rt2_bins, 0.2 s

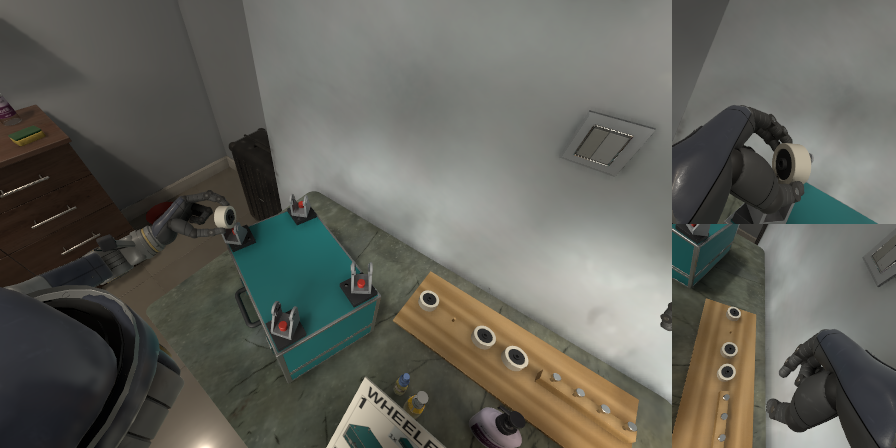R 431 -368 340, 0 0 -100, 71 70 0, 17, tips 15 25 125, 15 69 126, 6 43 75, -10 40 66, -22 39 60. L 440 429 275, 41 -89 -21, -83 -27 -49, 42, tips 15 -18 124, 24 -75 125, 6 -75 125, -11 -43 56, -22 -42 51. Base. Camera 106 29 746, 63 24 -74, 36 -93 0

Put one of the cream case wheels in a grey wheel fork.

0 128 128 128 128 128 128 210 128 128 128 128 128 128 128 128 128 128 128 128 128 128 128 128 127 125 128 128 128 182 128 128 128 128 128 128 128 128 128 128 128 128 128 128 128 128 128 128
